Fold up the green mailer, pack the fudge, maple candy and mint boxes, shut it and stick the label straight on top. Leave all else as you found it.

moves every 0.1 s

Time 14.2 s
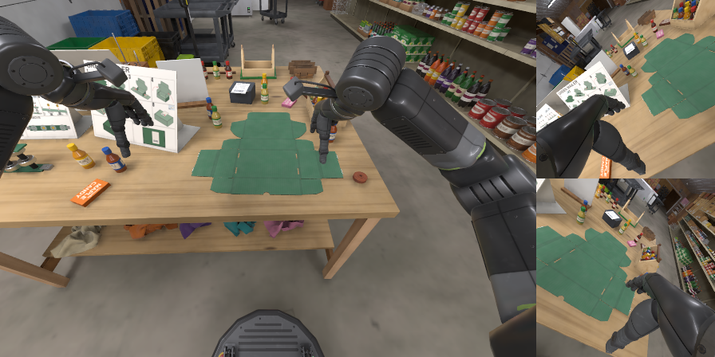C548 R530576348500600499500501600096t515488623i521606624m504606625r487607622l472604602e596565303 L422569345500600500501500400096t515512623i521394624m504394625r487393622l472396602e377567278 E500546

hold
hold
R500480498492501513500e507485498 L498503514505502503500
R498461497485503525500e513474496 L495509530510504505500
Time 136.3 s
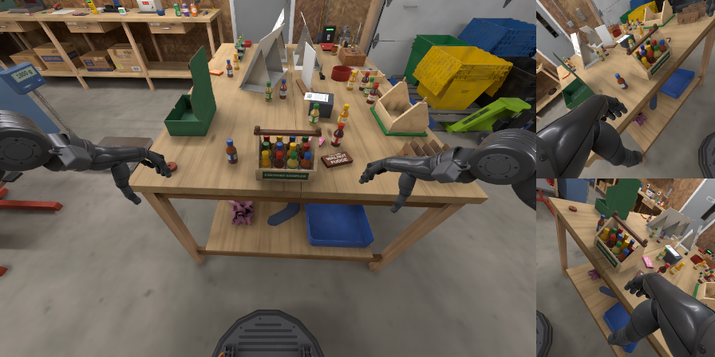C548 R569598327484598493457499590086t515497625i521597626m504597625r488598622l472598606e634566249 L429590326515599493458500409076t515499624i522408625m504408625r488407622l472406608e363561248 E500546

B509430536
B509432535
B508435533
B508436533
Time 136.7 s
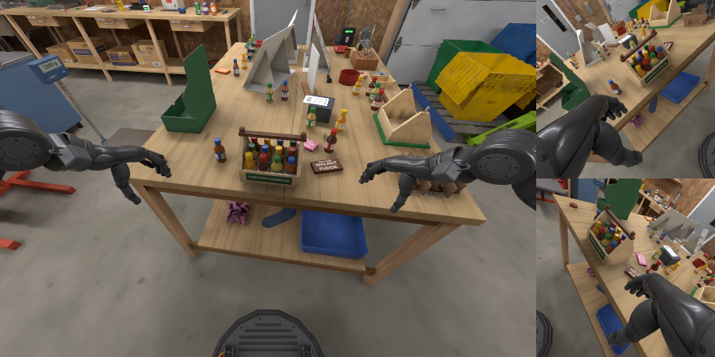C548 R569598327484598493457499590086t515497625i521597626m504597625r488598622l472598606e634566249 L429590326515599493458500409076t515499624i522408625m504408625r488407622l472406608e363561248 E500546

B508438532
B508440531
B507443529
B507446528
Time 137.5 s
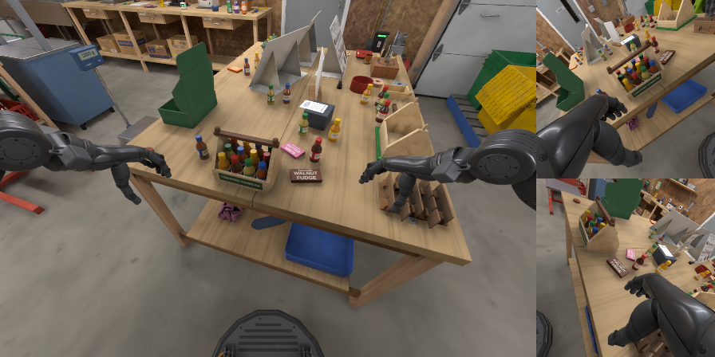C548 R569598327484598493457500590086t515497625i521597626m504597625r488598622l472598606e634566248 L429590326515599493458500409076t515499624i522408625m504408625r488407622l472406608e363561248 E500546

B505461520
B504464519
B504468516
B503471515
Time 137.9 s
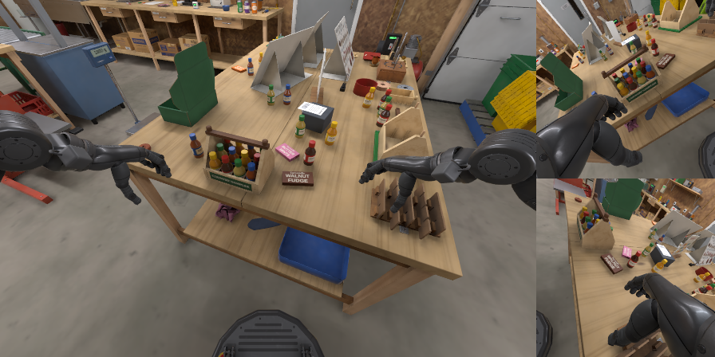C548 R569598327484598493457499590086t515497625i521597626m504597625r488598622l472598606e634566248 L429590326515599493458500409076t515499624i522408625m504408625r488407622l472406608e363561248 E500546

B503475513
B502478512
B502482509
B501485507
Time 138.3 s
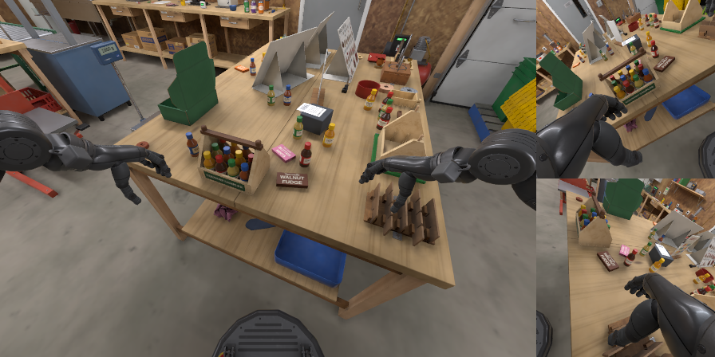C548 R569598327484598493457499590086t515497625i521597626m504597625r488598622l472598606e634566248 L429590326515599493458500409076t515499624i522408625m504408625r488407622l472406608e363561248 E500546

B501489505
B501493504
hold
hold
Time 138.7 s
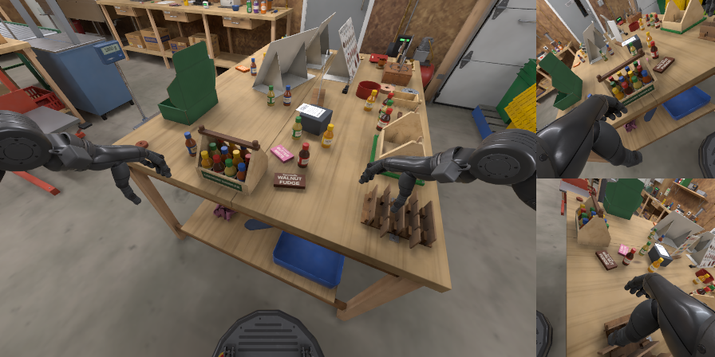C548 R569598327484598493457499590086t515497625i521597626m504597625r488598622l472598606e634566248 L429590326515599493458500409076t515499624i522408625m504408625r488407622l472406608e363561248 E500546

hold
hold
hold
hold
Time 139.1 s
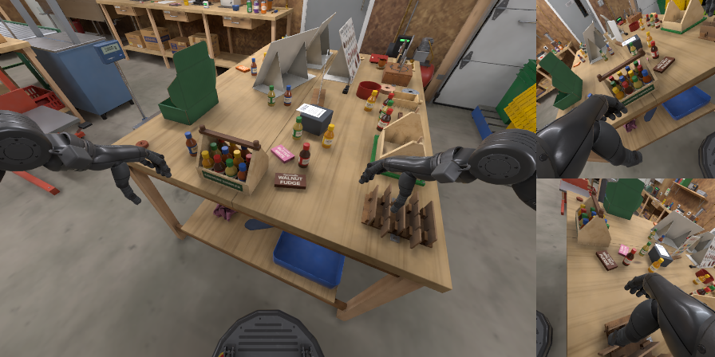C548 R569598327484598493457500590086t515497625i521597626m504597625r488598622l472598606e634566248 L429590326516599493458500409076t515499624i522408625m504408625r488407622l472406608e364561248 E500546

L522500502500498501500
L544501505500496502500
L558501506501495503500
L558500507501495503500
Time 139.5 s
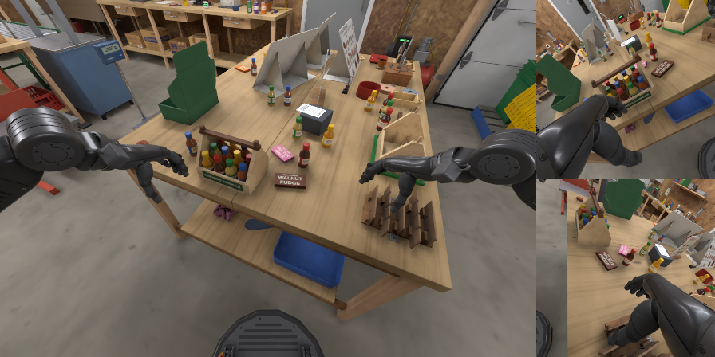C548 R569598327484598493457500590086t515497625i521597626m504597625r488598622l472598606e634566249 L443591328514599494462499407076t515499624i521408625m504408625r488407622l472406608e369570262 E500546

L558500506501495503500
L558500506501495503500
L557501505501495503500
L558501505501495502500
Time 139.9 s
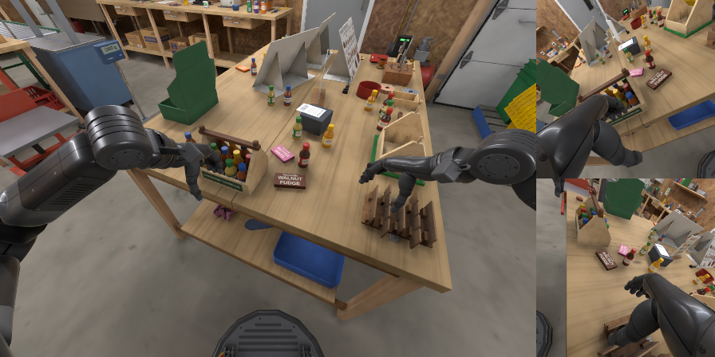C548 R569598327484598493457500590086t515497625i521597626m504597625r488598622l472598606e634566248 L465591330510599496469499405076t515499624i521408625m504408625r488407622l472406608e386578284 E500546

L557501505501495502500
L556501505501495502500
L556501506501495503500
L555501509501495503500e557494530
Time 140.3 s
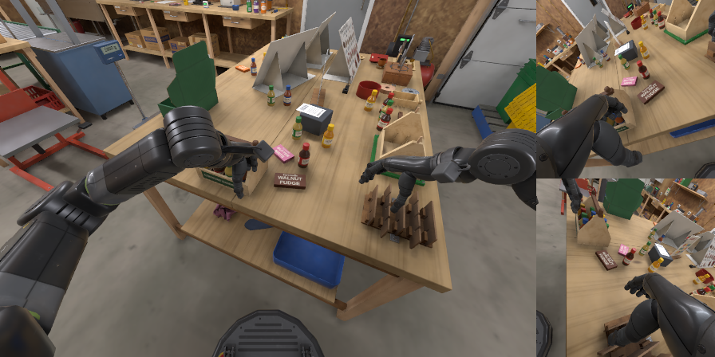C548 R569598327484598493457500590086t515497625i521597626m504597625r488598622l472598606e634566248 L488592333507600497476499403076t515499624i521408625m504408625r488407622l472406608e408579301 E500546

L551504517501495503500e554492524
L546506526501495502500e549494517
L540509534501495502500e540487514
L535510540502495502500e535481512
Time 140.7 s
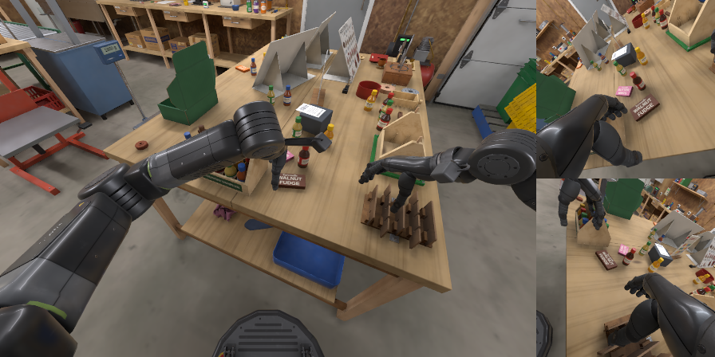C548 R568598327484598493457500590086t515497625i521597626m504597625r488598622l472598606e633567248 L507595342503600498483498402076t515499624i521408625m504408625r488407622l472406608e428575309 E500546

L532513544502495502500e535484509
L529516542501496501500e536493505
L522527537501497500500
L511538530501498500500
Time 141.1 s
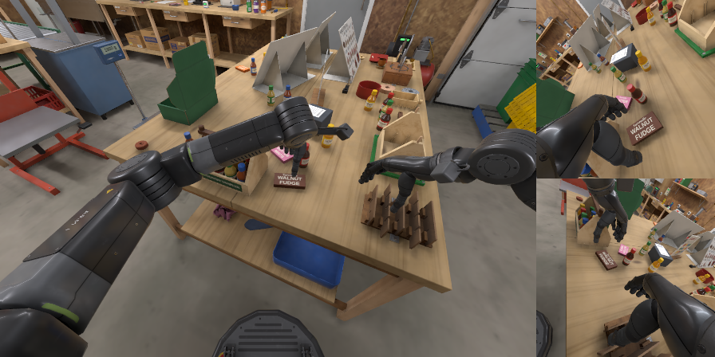C548 R568598327484598493457500590086t515497625i521597626m504597625r488598622l472598606e633567248 L519602359500600499489499401076t515499624i521408625m504408625r488407622l472406608e441571312 E500546

L500548522
L493549515
L493533507
L495515503
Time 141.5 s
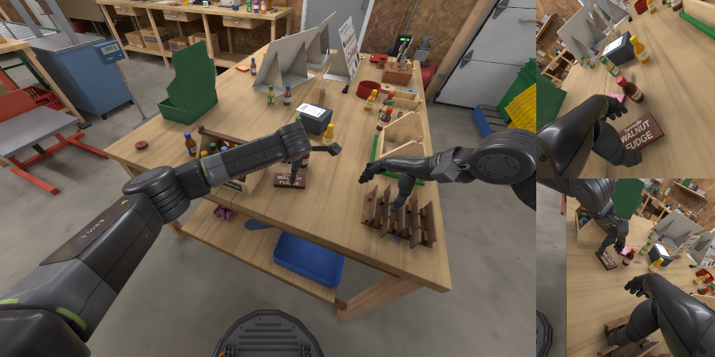C548 R568598327484598493457500590086t515497625i521597626m504597625r488598622l472598606e633567248 L519619365500600499489499401076t515499624i521408625m504408625r488407622l472406608e443579309 E500546

hold
hold
hold
L499509499t500495500i500505500m500506500r500505500l500505502
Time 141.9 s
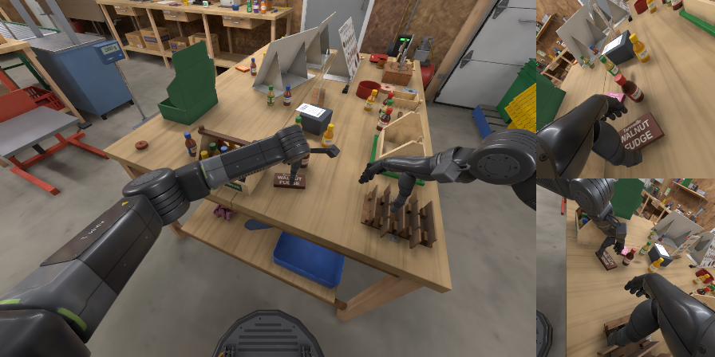C548 R568598327484598493457500590086t515497625i521597626m504597625r488598622l472598606e633567248 L518620366500600500489500401076t515499624i521408625m504408625r488407622l472406608e443580309 E500546

L499520499t500489500i500511500m500511500r500510500l500511502e501507497
L499527498t500488500i500512500m500512500r500511500l500512501e501510496
L499525499t500489500i500512500m500512500r500511500l500511500e501510496
L499516499t500490500i500511500m500512500r500512500l500509499
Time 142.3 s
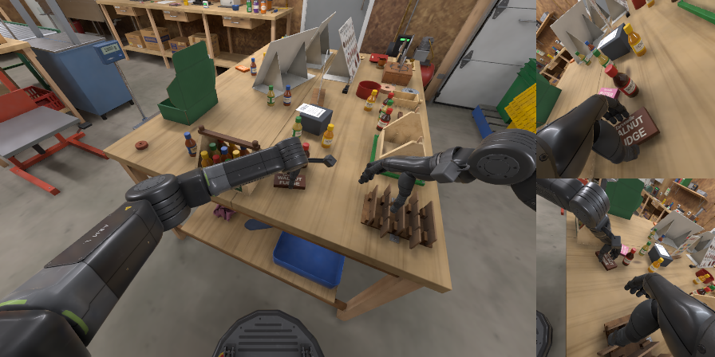C548 R568598327484598493457500590086t515497625i521597626m504597625r488598622l472598606e633567248 L519629366500600500489500401053t515488625i522420626m504420625r488419622l472420609e443583308 E500546

Lt500499500i499501500m500499500r500506500l500503500
Lt500491499i499502499m500499499r500501499
Lt501483498i499505499m500500499r500502499
Lt501481497i500507499m500504499r500502499
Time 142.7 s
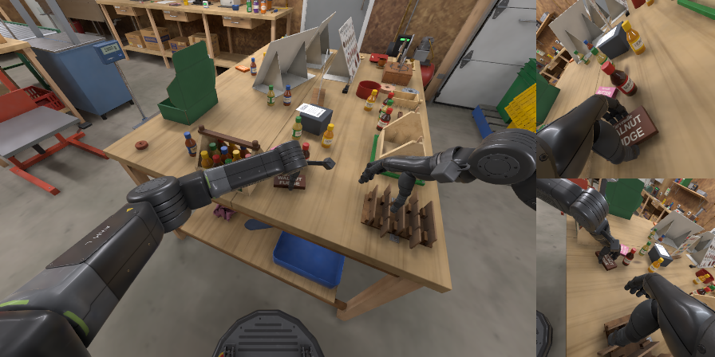C548 R568598327484598493457500590086t515497625i521597626m504597625r488598622l472598606e633567248 L519630366500600500489500401052t515488624i521421625m504420625r488421622l472423609e443584308 E500546

L498501499t501481497i500510499m500506499r500502500l500501500
Li500511499l500502500
hold
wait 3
L499490499
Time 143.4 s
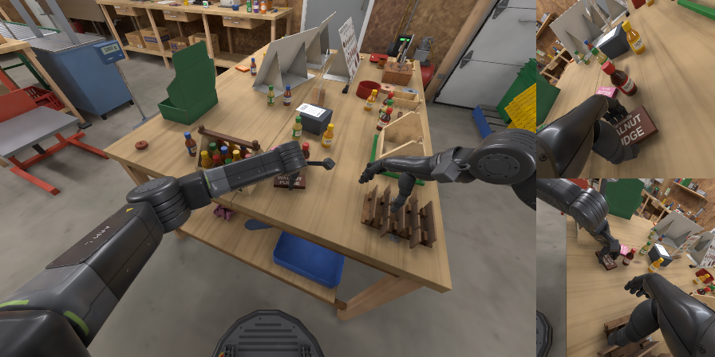C548 R568598327484598493457500590086t515497625i521597626m504597625r488598622l472598606e633567248 L519630366500600500489500401051t515487624i521421625m504421625r488421622l472425609e443584308 E500546

L499478498
L501466497
L502463495
L504457493
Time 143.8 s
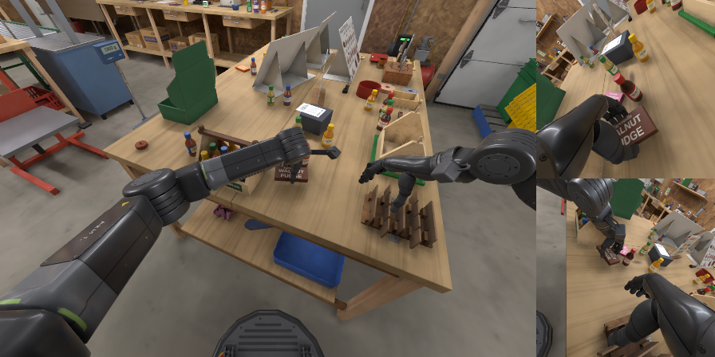C548 R568598327484598493457500590086t515497625i521597626m504597625r488598622l472598606e633567248 L519618365500600500490500401051t515487624i521421625m504421625r487421622l472425609e443580309 E500546

L504454491e504477507
L505452490e504475507
L504455491e506477506
L503471494e506486504
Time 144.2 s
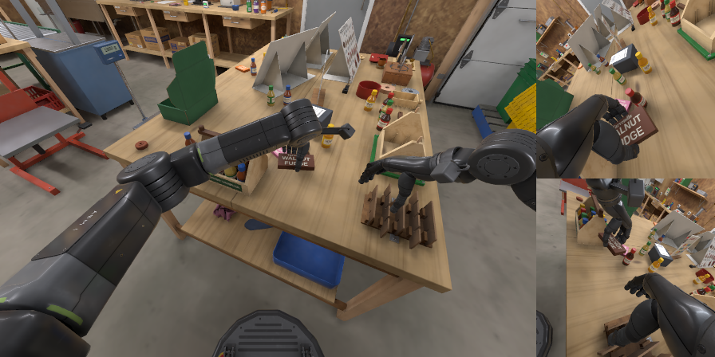C548 R568598327484598493457500590086t515497625i521597626m504597625r488598622l472598606e633567248 L521601362500600500490500401051t515487624i521421625m504421625r487421622l472425609e444571312 E500546

L501486497
Lt499482498
hold
hold
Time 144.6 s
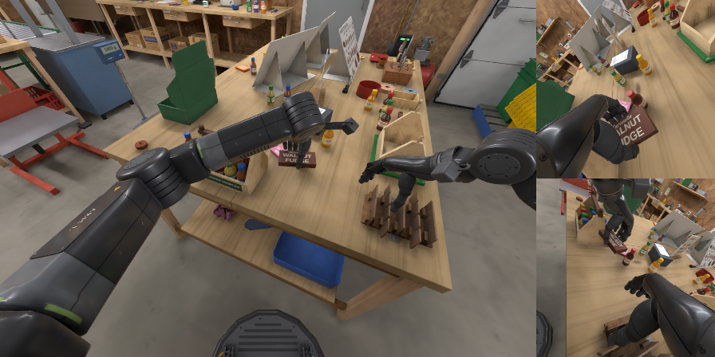C548 R568598327484598493457500590086t515497625i521597626m504597625r488598622l472598606e633567248 L521600361500600500489500401051t515487624i521421625m504421625r487421622l472425609e445569312 E500546

Rt500498500i500502499
Rt500491498i500511496m500506498r500502499
Rt501480492i500519491m500515494r500511496l500506497
Rt501473485i500526485m500524488r500521491l499515491 L499499499
